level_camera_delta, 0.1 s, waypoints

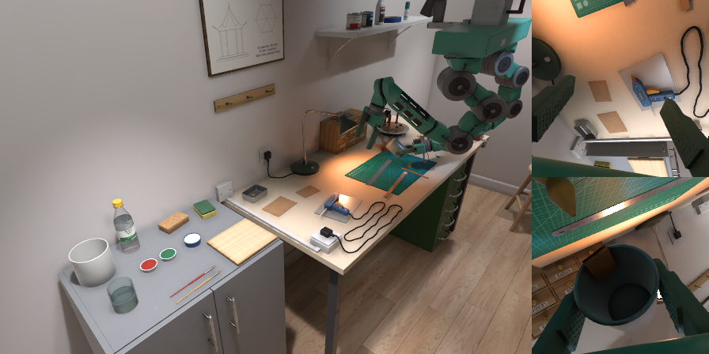R 664 803 1675, -93 27 24, -30 -21 -93, 67. L 409 615 1413, -25 97 6, 21 11 -97, 104. Base. Camera 1636, -2 48 87, 100 5 0

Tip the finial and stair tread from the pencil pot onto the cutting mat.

R498497500503499501494 L500500501501501500500
